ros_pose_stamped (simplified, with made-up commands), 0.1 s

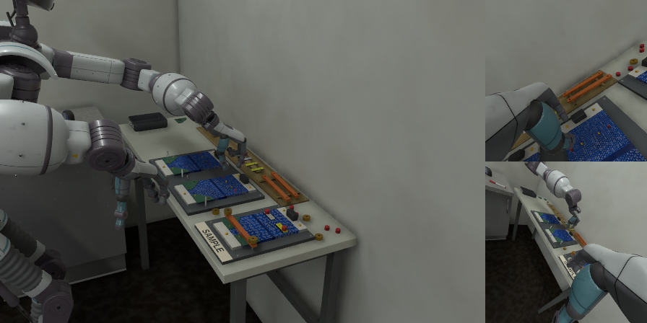R 297 -532 195, 0 0 -100, 83 56 0, 119, tips 21 -14 152, 30 130 154, 6 130 155. L 730 -152 73, 1 -2 -100, -100 3 -1, 16, tips 21 -32 153, 23 -83 155, 8 -54 93. Base. Camera 49 -1585 824, 41 81 -42, 90 -44 2
right_pose: {position: {x: 0.2969, y: -0.5320, z: 0.1951}, orientation: {x: 0.467, y: 0.884, z: 0.001, w: 0.000}}
right_gripper: {position: 0.1190}
right_thumb: {thumb_x: 0.0213, thumb_y: -0.0136, thumb_z: 0.1519}
right_index: {index_x: 0.0299, index_y: 0.1296, index_z: 0.1536}
right_middle: {middle_x: 0.0058, middle_y: 0.1303, middle_z: 0.1545}
left_pose: {position: {x: 0.7303, y: -0.1521, z: 0.0732}, orientation: {x: 0.696, y: -0.718, z: 0.009, w: 0.003}}
left_gripper: {position: 0.0159}
left_thumb: {thumb_x: 0.0212, thumb_y: -0.0321, thumb_z: 0.1535}
left_index: {index_x: 0.0228, index_y: -0.0827, index_z: 0.1547}
left_middle: {middle_x: 0.0085, middle_y: -0.0540, middle_z: 0.0930}
base: {forward: 0.0000, left: 0.0000, turn_left: 0.000}

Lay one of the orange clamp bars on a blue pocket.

right_pose: {position: {x: 0.2968, y: -0.5319, z: 0.1951}, orientation: {x: 0.467, y: 0.884, z: 0.002, w: 0.001}}
right_thumb: {thumb_x: 0.0212, thumb_y: -0.0135, thumb_z: 0.1519}
right_index: {index_x: 0.0300, index_y: 0.1295, index_z: 0.1536}
right_middle: {middle_x: 0.0057, middle_y: 0.1302, middle_z: 0.1545}
left_pose: {position: {x: 0.7644, y: -0.1845, z: 0.0732}, orientation: {x: 0.705, y: -0.709, z: 0.009, w: -0.001}}
left_gripper: {position: 0.0124}
left_thumb: {thumb_x: 0.0212, thumb_y: -0.0340, thumb_z: 0.1535}
left_index: {index_x: 0.0228, index_y: -0.0817, index_z: 0.1547}
left_middle: {middle_x: 0.0085, middle_y: -0.0540, middle_z: 0.0920}
base: {forward: -0.0001, left: 0.0001, turn_left: 0.000}
